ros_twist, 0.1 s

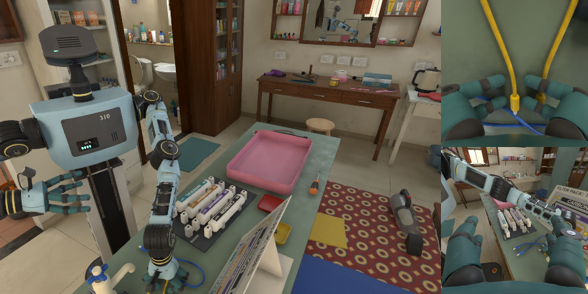R 347 -128 306, 10 97 -21, 100 -10 0, 112, tips 19 -66 131, 19 66 131, -19 66 131, -19 -66 131. L 557 -8 -7, 0 0 -100, -81 -59 0, 23, tips 19 20 109, 19 -20 109, -19 -20 109, -19 19 108. Base. Camera 1044 -182 764, -68 55 -49, 64 77 -1

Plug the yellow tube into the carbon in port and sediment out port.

right_twist: {linear: {x: 0.000, y: 0.000, z: 0.000}, angular: {x: 0.00, y: 0.00, z: 0.00}}
right_gripper: {position: 0.112}
right_thumb: {thumb_x: 0.000, thumb_y: 0.000, thumb_z: 0.000}
right_index: {index_x: 0.000, index_y: 0.000, index_z: 0.000}
right_middle: {middle_x: 0.000, middle_y: 0.000, middle_z: 0.000}
right_ring: {ring_x: 0.000, ring_y: 0.000, ring_z: 0.000}
left_twist: {linear: {x: 0.000, y: 0.000, z: 0.000}, angular: {x: 0.00, y: 0.00, z: 0.00}}
left_gripper: {position: 0.014}
left_thumb: {thumb_x: 0.000, thumb_y: -0.027, thumb_z: -0.002}
left_index: {index_x: 0.000, index_y: 0.026, index_z: 0.000}
left_middle: {middle_x: 0.000, middle_y: 0.026, middle_z: -0.001}
left_ring: {ring_x: 0.000, ring_y: -0.024, ring_z: -0.001}
cmd_vel: {linear: {x: 0.000, y: 0.000}, angular: {z: 0.00}}
